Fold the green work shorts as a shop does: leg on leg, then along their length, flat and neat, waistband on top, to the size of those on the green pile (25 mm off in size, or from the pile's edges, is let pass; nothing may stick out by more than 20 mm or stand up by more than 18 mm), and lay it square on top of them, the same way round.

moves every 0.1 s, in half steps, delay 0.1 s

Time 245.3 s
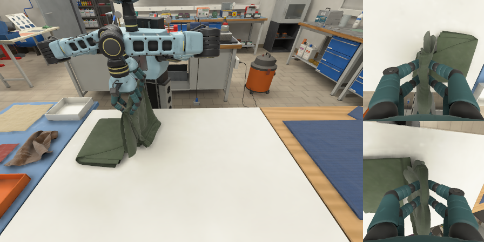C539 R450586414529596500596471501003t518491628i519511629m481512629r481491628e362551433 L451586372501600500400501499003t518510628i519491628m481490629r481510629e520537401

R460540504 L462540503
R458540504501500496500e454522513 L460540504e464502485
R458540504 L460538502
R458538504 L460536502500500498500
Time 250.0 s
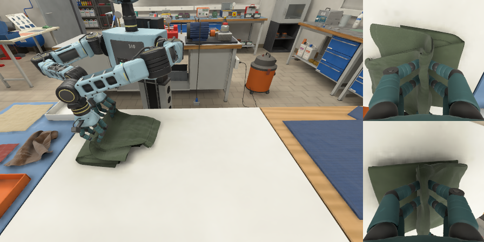C539 R408622415540591500591460503003t518491628i519511629m481512630r481491628e324572461 L409622373509600500400509497003t518510628i519491628m481490629r481510629e475551393

R466522505500498498500e481498528 L468520504498500498500
R468518504500498498500e483496526 L470518504
R470516504e486500523 L472516501
R470514502e488500521 L472514501
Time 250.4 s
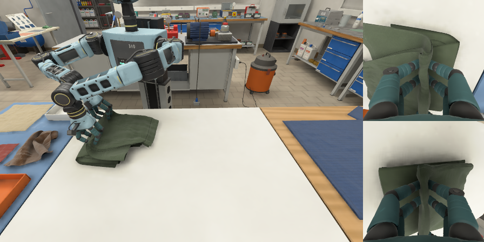C539 R403625415542591500591458503003t518492628i519511629m481512630r481491628e322572465 L404625373510599500401510497003t518510628i519491628m481490629r481510629e469553394

R474512503e491506518 L474512501
R476510503e491500516 L476510501500498500500
R478508502500500498500 L478508502
R480506502 L482506502
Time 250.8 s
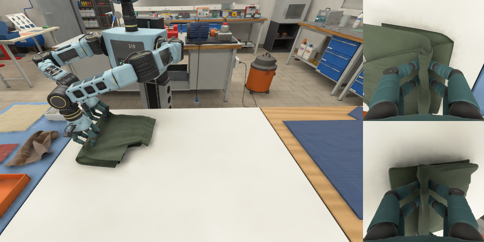C539 R398627415542591500591458503003t518492628i519511629m481512630r481491628e320573468 L400627373510599500401510497003t518510628i519491628m481490629r481510629e465555396

R482506502 L484506501
R486504503 L486504501
R490504502 L488504502
R492502502
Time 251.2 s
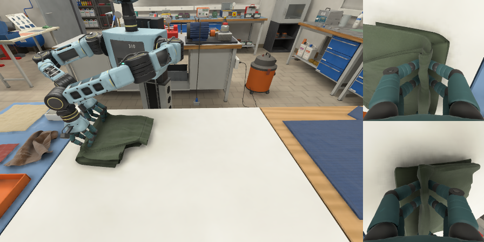C539 R396628415543590500590457503003t518492628i519511629m481512630r481491628e319573470 L397628373511599500401511496003t518510628i519491628m481490629r481510629e462556397

hold
hold
hold
hold
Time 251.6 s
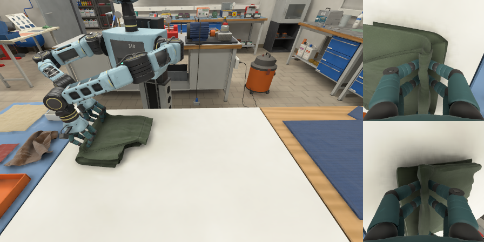C539 R395629415543590500590457503003t518492628i519511629m481512630r481491628e319573470 L396629373510599500401510496003t518510628i519491628m481490629r481510629e461556397

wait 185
L500498500
R498500502
R496500503 L496498501
R494500503 L494498501
R492498502 L492498502500500500500
R490498502 L490500502
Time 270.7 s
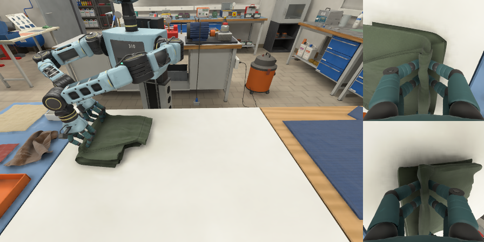C539 R394629415543590500590457503003t518492628i519511629m481512630r481491628e319573471 L395629373510599500401510496003t518510628i519491628m481490629r481510629e460557398

R490498502 L490500502
R490500502 L490500502
hold
R494500501 L496498501
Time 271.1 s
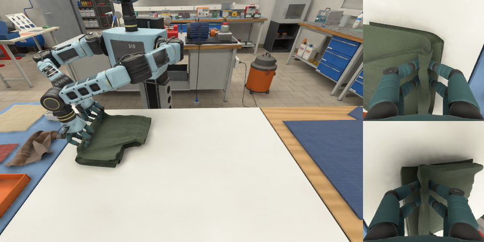C539 R392629415543590500590457503003t518492628i519511629m481512630r481491628e318572472 L393629373511599500401511496003t518510628i519491628m481490629r481510629e458557399

hold
hold
R500498502
hold
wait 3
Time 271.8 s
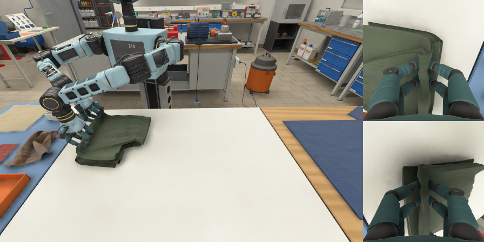C539 R392629415543590500590457503003t518492628i519511629m481512630r481491628e318572472 L393629373511599500401511496003t518510628i519491628m481490629r481510629e458557399

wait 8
R500500502502500498500 L500500502
R498502502501500496500 L498500500
R496502503501500494500 L496502501500500498500
R494502501500500490500 L496502501
R492504502500500488500 L494504501499500496500
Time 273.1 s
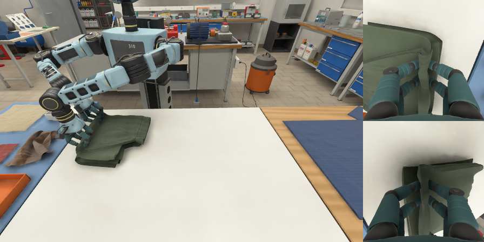C539 R391629415545589500589455503003t518492628i519511629m481512630r481491628e318573473 L392629373511599500401511497003t518510628i519491628m481490629r481510629e456558400

R492504502500500488500 L494504501
R492504502500500488500 L494504501
R492504502500500488500 L494502501500500498500
R494504503500500490500 L494502501
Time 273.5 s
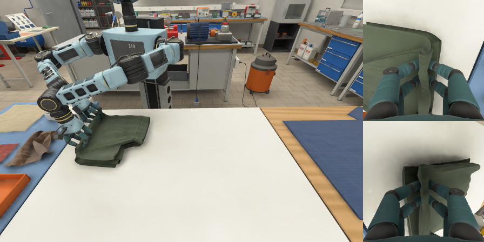C539 R390630415551586500586449503003t518492627i519511629m481512630r481491628e317574476 L391630373513599500401513497003t518510628i519491628m481490629r481510629e454559401

R496504503500500492500 L496502501500500498500
R498502502501500494500
L500500502
hold
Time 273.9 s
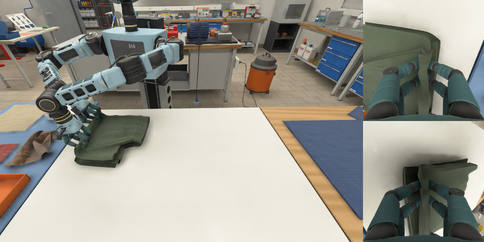C539 R389630415554584500584446503003t518492627i519511629m481512630r481492628e317574477 L391630373514599500401514497003t518510628i519491628m481490629r481510629e452559402

hold
hold
R498498502499500504500 L500498500500500502500
R498498502500500510500t501518490i500467477m500466476r500530479 L498498500501500504500t500480489i500531479m500531478r500469478
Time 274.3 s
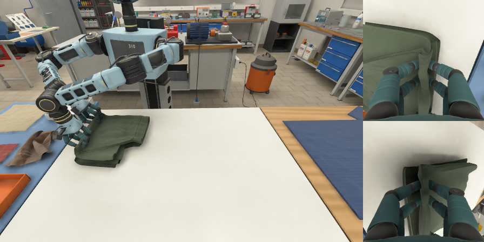C539 R389630415554584500584446503003t518492627i519511629m481512630r481492628e317574477 L390630373514599499401514497003t518510628i519491628m481490629r481510629e452559402

R496496501499500515500t500497500i500492495m500490494r500505496 L496498501501500506500t500501499i500506496m500507495r500493495
R496496501500500518500t500476504i500520502m500518501r500478503 L496498501502500508500t500523503i500479503m500479502r500521502
R496496501500500520500t500471503i500527502m500526501r500470503 L496498501500500508500t500528503i500471503m500471503r500528503
R496496501500500520500t500473501i500531501m500529501r500468502 L496496501500500508500t501527501i500467502m500469502r500530501
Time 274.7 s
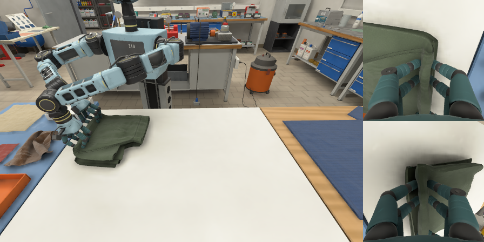C539 R388630415547588500588453503035t518472631i519524631m481524631r481476631e317573476 L389630373510599500401510497035t518528631i519477631m481477630r481524631e453559402

R496496501500500520500t500488500i500516500m500516500r500483500 L496496503500500508500t500512500i500483500m500483500r500517500
R496496503500500522500t500497500i500505500m500506500r500495500 L496496503500500508500t500502500i500494500m500495500r500505500
R496496503500500522500t500501500m500500501 L494496503500500510500i500501500
R496496501498500523500m500499500 L494496501500500510500
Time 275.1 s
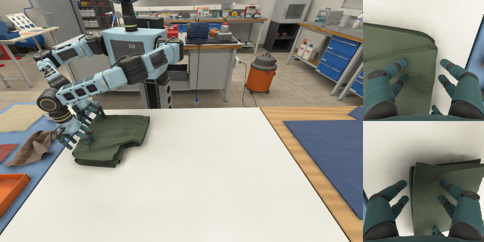C539 R387630415537593500593463503062t518461631i519539631m481539631r481461631e318572473 L388630373506600500400506497062t518539631i519461631m481461631r481539631e455559401

R496496501500500522500t500501500m500499500r500501500 L494496501500500510500i500501500r500499500
R496496501500500522500 L494496501500500508500
R494496501500500522500 L496496503500500508500
R494496501498500523500 L496496501500500508500
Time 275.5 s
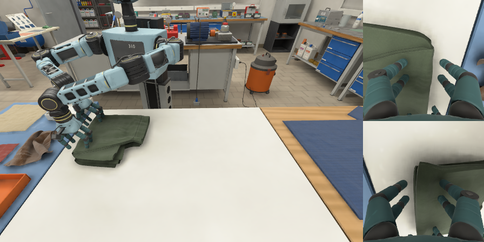C539 R386629415525597500597475503060t518462631i519538631m481538631r481461631e319571470 L387629373502600500400502497061t518539631i519462631m481461631r481539631e456559400

R496496501498500521500 L496496501500500508500
R496496501500500520500 L496496501500500508500
R498496500500500520500 L496496503502500508500
R496496501500500518500 L496498503502500508500
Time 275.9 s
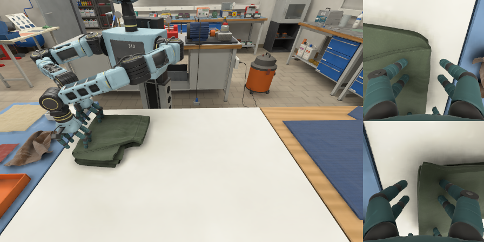C539 R384629415515599500599485503060t518462631i519538631m481538631r481461631e320569466 L386629373497600500400497497061t518539631i519462631m481461631r481538631e458558399

L498498502
hold
hold
R502500502500500502500
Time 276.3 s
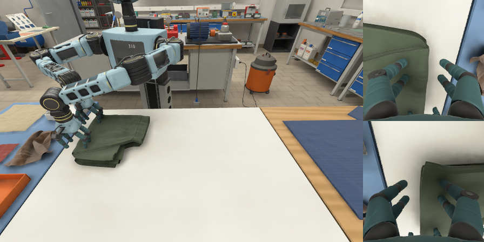C539 R384629415509600500600491503060t518462631i519538631m481538631r481461631e321569465 L385629373495600500400495497061t518539631i519462631m481462631r481538631e459559399

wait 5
L504498501
hold
hold
hold
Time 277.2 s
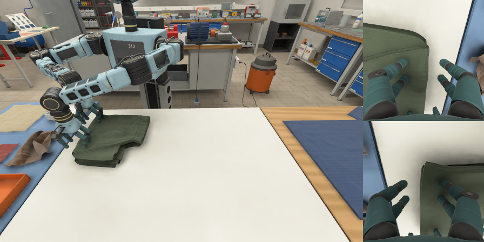C539 R384629415509600500600491503060t518462631i519538631m481538631r481461631e321569465 L385629373495600500400495497061t518539631i519462631m481462631r481538631e459558398

R502494502 L502494502
R500490502 L502490502
R500482502 L502484502
R500476502 L502478502
R500470502500500498500e500482498 L504472501
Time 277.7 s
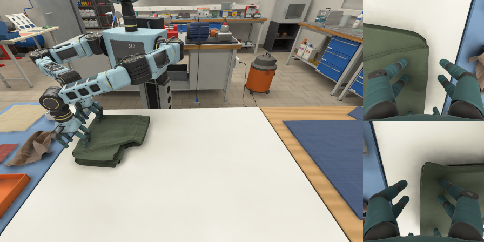C539 R384627415509600500600491503060t518462631i519538631m481538631r481461631e321568465 L385627373495600500400495497061t518539631i519462631m481462631r481538631e459558398

R500464502 L506466501
R499460504 L510460498
R499458506502500498500 L513456495
R500456508501500496500 L520450490
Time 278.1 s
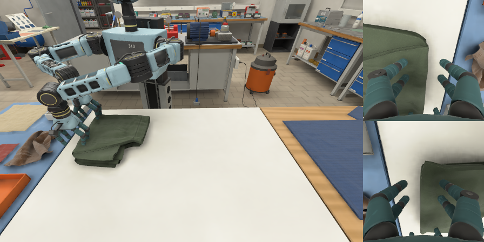C539 R383622415510600500599490503060t518462631i519538631m481538631r481461631e320565465 L386622372495600500400495497061t518539631i519462631m481462631r481538631e460555398

R500454512 L529450484500500498500
R499456515499500494500 L537448479
R498458519501500494500 L546452475499500496500
R498464521 L551458470
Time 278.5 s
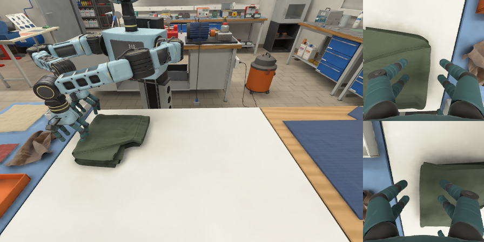C539 R383615417512599500599488503060t518462631i519538631m481538631r481461631e319563468 L390615370496600500400496497061t518539631i519462631m481462631r481538631e465551396

R498470523501500496500 L557464466499500496500
R498474523501500496500 L558472464501500496500
R498480523499498496500 L556478464501500496500
R498484521499500496500 L553484467501500496500
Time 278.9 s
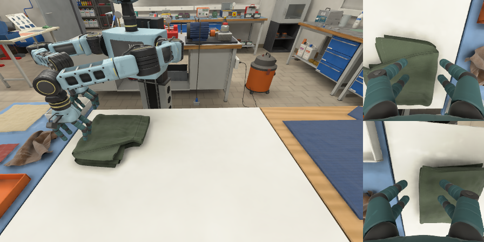C539 R382611420515599500599485503060t518462631i519538631m481538631r481461631e317562471 L398609364497600500400497497061t518539631i519462631m481462631r481538631e471548394

R500488518499500496500 L547488470499500496500e522486496
R499490516 L538490476499500496500e514490497
R500492512502500498500 L531492482
hold
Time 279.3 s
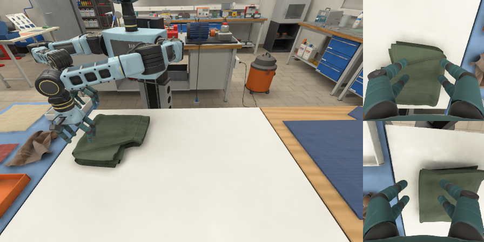C539 R382609423517599500598483503060t518462631i519538631m481538631r481461631e316561474 L405607360500600500400500497061t518539631i519462631m481462631r481538631e474546394

R501498506 L511498496
hold
hold
hold
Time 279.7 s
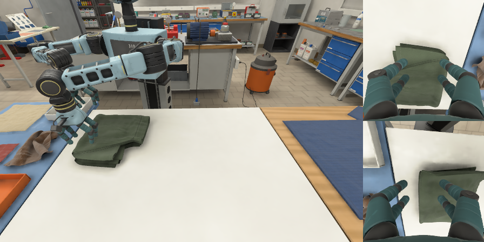C539 R382609424518598500598482503060t518462631i519538631m481538631r481461631e316561474 L406607358500600500400500497061t518539631i519462631m481462631r481538631e475546393

hold
L512498508500494500500t500489500i500511500m500511500r500489500
L519498515502488498500t500491499i500513499m500513499r500487499
L531496522502482498500t500497500i500504500m500504500r500496500
L536496528504478497500t500498500i500502500m500502500r500498500
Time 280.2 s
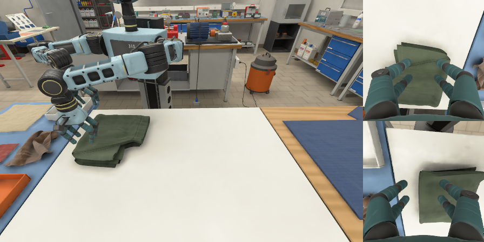C539 R382609423518598500598482503060t518462631i519538631m481538631r481461631e316561474 L408607360501600500400501492044t518531631i519471631m481471631r481529631e477546393

L543496530504476497500t500485497i500520495m500520495r500480495
L545496534504474497500t500496500i500503500m500503500r500497500
L550496537504472497500t500491498i500514497m500514497r500486497
L555496542503468495500t500505502i500492502m500492502r500508502
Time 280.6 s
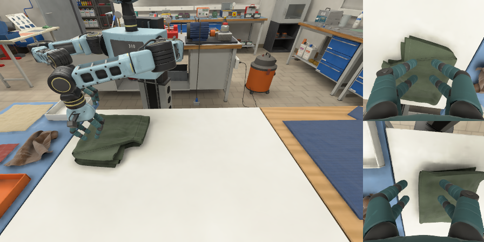C539 R382609423518598500598482503060t518462631i519538631m481538631r481461631e316561474 L415607365502600502402502479027t518523630i519480629m481479630r481521630e485544392

L560498545505466495500
L563498549505466495500
L565498552505464495500
L570500554505462495500t500501500
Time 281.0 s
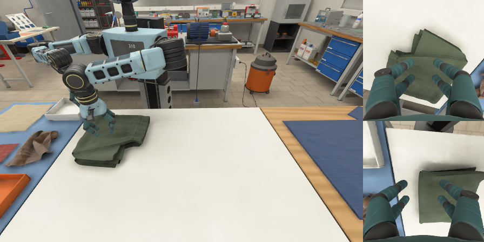C539 R382609423518598500598482503060t518462631i519538631m481538631r481461631e316561474 L424606372503600504408505461037t518527632i519473631m481473631r481527631e495542392

L572502557505460495500
L575504561507460495500
L578506566507458495500e573494518
L579508568507458495500
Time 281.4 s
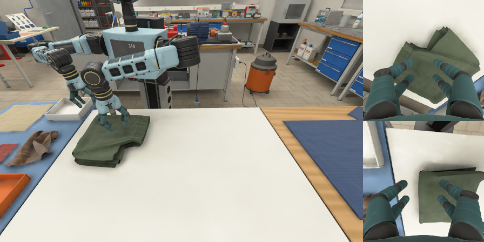C539 R382609423518598500598482503060t518462631i519538631m481538631r481461631e316561474 L435607381504600507418508443039t518527632i519473631m481473631r481527631e507541394

L579512572507458495500
L578516574507458495500
L576520575507456495500
L573524573507456495500
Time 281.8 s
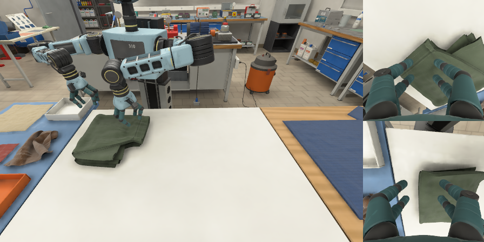C539 R382609423518598500598482503060t518462631i519538631m481538631r481461631e316561474 L447609392504599511434511426039t518527632i519473631m481473631r481527631e519542399

L569526570507458495500
L564530567507458495500
L557534562507460495500
L550536557505460495500
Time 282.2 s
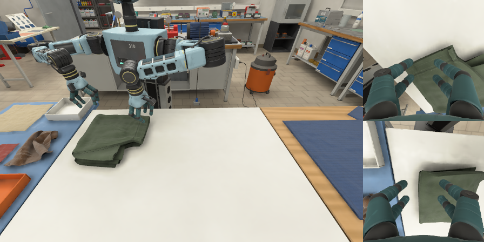C539 R382609423518598500598482503060t518462631i519538631m481538631r481461631e316561474 L458614402504599515452515413039t518527632i519473631m481473631r481527631e530546404

L543538551505462495500e538516527
L536540546505462495500e529514523
L530540539505464495500e526516519
L523540536505466495500
